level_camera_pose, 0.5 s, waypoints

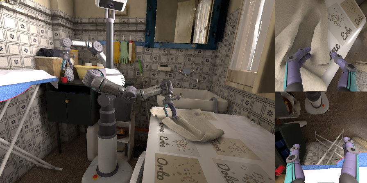R -490 72 923, 0 100 0, -15 0 -99, 83, tips 0 -50 96, 8 49 97, -8 49 97. L 182 265 620, 6 78 -63, -81 -33 -48, 40, tips 0 26 96, 8 -25 97, -8 -25 97. Camera 316, 1 23 97, 100 -5 0
R378518481500600500485500401083t500500500i500500500m500500500 L546566405506578437419467452040t500500500i500500500m500500500

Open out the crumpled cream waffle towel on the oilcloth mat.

L546571405506578438419467451040t500499500
